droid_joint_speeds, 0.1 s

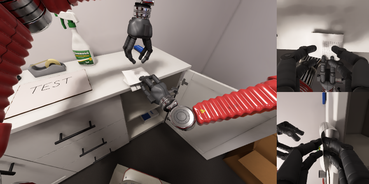R joints 120 21 -125 129 -25 -66 -55, 545 93 851, 71 70 0, 0 0 -100, 0, tips 16 -5 147, 18 6 148, -18 6 148, -18 -7 148. L joints 137 24 -103 79 -62 103 5, 580 141 933, -9 10 -99, 66 -74 -13, 33, tips 18 27 145, 18 -22 145, -18 -22 144, -18 22 145. Torso joints 197. Head 16 44. Camera 191 23 1118, 69 20 -70, 28 -96 0

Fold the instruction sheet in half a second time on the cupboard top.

[0.00, -0.01, 0.00, 0.00, 0.01, 0.00, 0.00, 1.00, 0.000, 0.000, 0.000, 0.000, 0.000, 0.000, 0.000, 0.000, 0.000, 0.000, 0.000, 0.000, -0.16, -0.34, -0.05, -0.47, -0.05, 0.08, -0.14, 0.63, 0.000, 0.000, 0.000, 0.000, 0.000, 0.000, 0.000, 0.000, 0.000, 0.000, 0.000, 0.000, 0.000, 0.00, 0.00]
